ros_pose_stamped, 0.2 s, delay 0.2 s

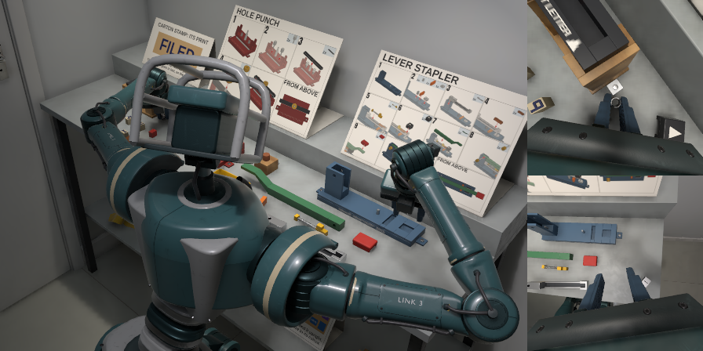R 382 -253 187, 41 12 -91, 28 -96 0, 40. L 495 706 17, 34 32 -88, 68 -74 0, 15. Base. Camera -554 -658 966, 61 54 -58, 66 -75 1
right_pose: {position: {x: 0.3823, y: -0.2534, z: 0.1866}, orientation: {x: -0.967, y: -0.138, z: -0.214, w: 0.031}}
right_gripper: {position: 0.0399}
left_pose: {position: {x: 0.4947, y: 0.7061, z: 0.0173}, orientation: {x: -0.904, y: -0.352, z: -0.225, w: 0.089}}
left_gripper: {position: 0.0154}
base: {forward: 0.0000, left: 0.0000, turn_left: 0.000}

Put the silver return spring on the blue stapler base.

left_pose: {position: {x: 0.4945, y: 0.7025, z: 0.0586}, orientation: {x: -0.905, y: -0.350, z: -0.226, w: 0.089}}
left_gripper: {position: 0.0000}
base: {forward: -0.0001, left: 0.0000, turn_left: 0.000}
